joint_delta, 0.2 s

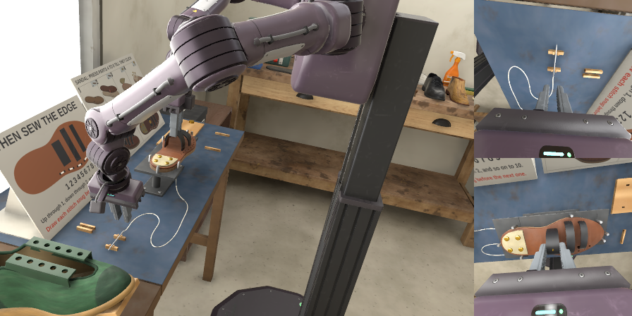R joints 94 10 -115 92 -65 3 -8, 437 -5 170, 0 0 -100, -1 -100 0, 25. L joints 79 56 -120 83 -40 15 29, 457 297 60, 0 -34 -94, 100 -1 0, 14. Torso joints 861. Base. Camera 108 1043 646, 12 -89 -44, -97 -20 14

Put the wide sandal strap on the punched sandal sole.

R498499498500501497501490 L501500500500499501500500 B500500500
